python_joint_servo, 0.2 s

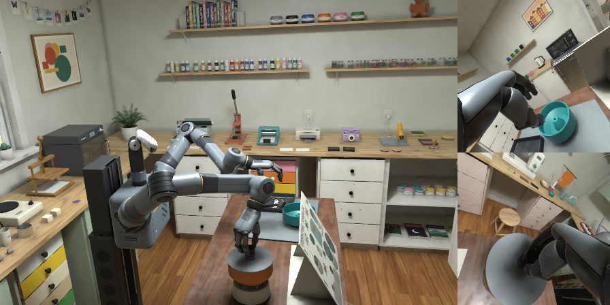R joints 130 59 -123 91 121 -110 161, 549 -291 193, 0 2 -100, -56 -83 -2, 27, tips 16 22 123, 25 66 125, 6 65 124, -13 40 64. L joints -38 140 50 121 54 -56 99, 617 187 248, 45 8 -89, -87 -18 -46, 44, tips 17 -17 123, 26 -77 124, 6 -77 125, -15 -78 121. Torso joints 542. Base. Camera 689 -1488 943, -15 94 -31, 99 15 -5
right.servo_j([2.266, 1.025, -2.146, 1.582, 2.116, -1.919, 2.801])
right.gripper.move(0.027)
right.move_thumb(0.016, 0.022, 0.123)
right.move_index(0.025, 0.066, 0.125)
right.move_middle(0.006, 0.065, 0.124)
right.move_ring(-0.013, 0.040, 0.064)
left.servo_j([-0.666, 2.441, 0.869, 2.113, 0.941, -0.974, 1.725])
left.gripper.move(0.044)
left.move_thumb(0.017, -0.017, 0.123)
left.move_index(0.026, -0.077, 0.124)
left.move_middle(0.006, -0.077, 0.125)
left.move_ring(-0.015, -0.078, 0.121)
torso.move(0.542)
base.move(0.000, 0.000, 0.000)

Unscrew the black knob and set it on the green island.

right.servo_j([2.276, 1.049, -2.142, 1.639, 2.051, -1.893, 2.729])
right.gripper.move(0.012)
right.move_thumb(0.018, 0.035, 0.121)
right.move_index(0.024, 0.057, 0.123)
right.move_middle(0.006, 0.060, 0.123)
right.move_ring(-0.013, 0.040, 0.061)
left.servo_j([-0.666, 2.442, 0.869, 2.113, 0.942, -0.974, 1.725])
left.move_thumb(0.017, -0.017, 0.124)
left.move_middle(0.006, -0.078, 0.124)
left.move_ring(-0.016, -0.078, 0.121)
